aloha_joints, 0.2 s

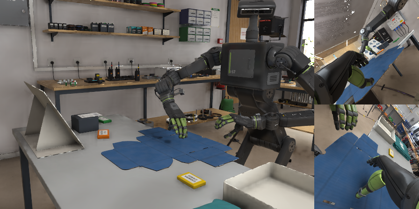R joints 63 21 -72 73 88 -63 -46, 516 -14 835, 1 -3 -100, 4 100 -3, 96, tips 15 -12 123, 21 106 124, 4 106 125, -13 107 122, -28 104 102. L joints -24 42 -23 125 -46 2 71, 342 104 840, 54 -48 -69, -54 43 -73, 49, tips 15 -15 124, 21 -79 126, 4 -79 125, -12 -80 122, -27 -81 109. Torso joints 420. Base. Camera 1286 893 1202, -57 -80 -20, -81 58 1
[-0.425, 0.742, -0.400, 2.182, -0.808, 0.027, 1.246, 0.51, 0.015, -0.015, 0.124, 0.021, -0.079, 0.126, 0.004, -0.079, 0.125, -0.012, -0.080, 0.122, -0.027, -0.081, 0.109, 1.100, 0.372, -1.254, 1.267, 1.539, -1.102, -0.810, 1.00, 0.015, -0.012, 0.123, 0.021, 0.106, 0.124, 0.004, 0.106, 0.125, -0.013, 0.107, 0.122, -0.028, 0.104, 0.102, 0.420, 0.000, 0.000, 0.000]

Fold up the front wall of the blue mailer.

[-0.426, 0.740, -0.399, 2.181, -0.809, 0.028, 1.245, 0.52, 0.015, -0.014, 0.124, 0.021, -0.080, 0.125, 0.004, -0.079, 0.125, -0.012, -0.080, 0.122, -0.027, -0.082, 0.109, 1.072, 0.339, -1.275, 1.200, 1.553, -1.070, -0.899, 1.00, 0.015, -0.012, 0.123, 0.021, 0.106, 0.124, 0.004, 0.106, 0.126, -0.013, 0.107, 0.122, -0.028, 0.104, 0.102, 0.421, 0.000, 0.000, 0.000]
